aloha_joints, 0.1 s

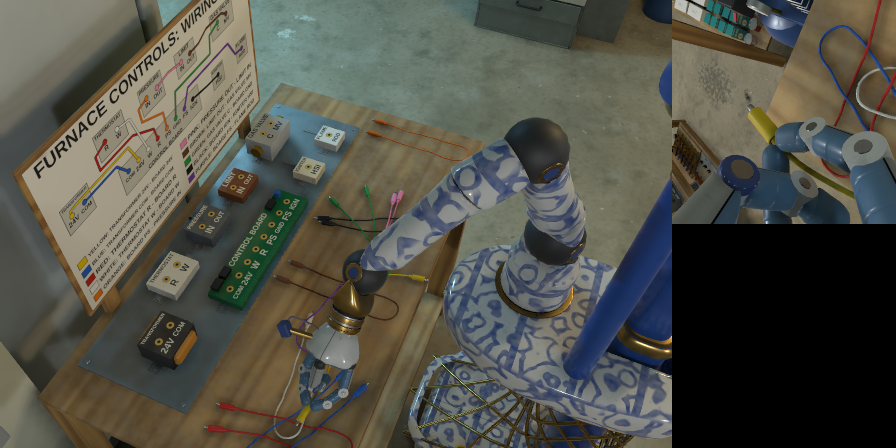R joints -62 21 -17 116 78 29 79, 355 457 1007, 9 66 -75, -11 -74 -67, 13, tips 0 28 102, 8 -2 142, -8 -2 142. Torso joints 538. Base. Camera 125 877 2071, 26 -58 -77, -91 -41 1
[-1.077, 0.358, -0.301, 2.031, 1.356, 0.508, 1.381, 0.09, 0.000, 0.028, 0.102, 0.008, -0.002, 0.142, -0.008, -0.002, 0.142, 0.538, 0.000, 0.000, 0.000]

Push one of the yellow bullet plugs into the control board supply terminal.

[-1.145, 0.340, -0.333, 1.945, 1.185, 0.515, 1.612, 0.10, 0.000, 0.028, 0.102, -0.008, -0.004, 0.132, 0.008, -0.004, 0.132, 0.538, 0.000, 0.000, 0.000]
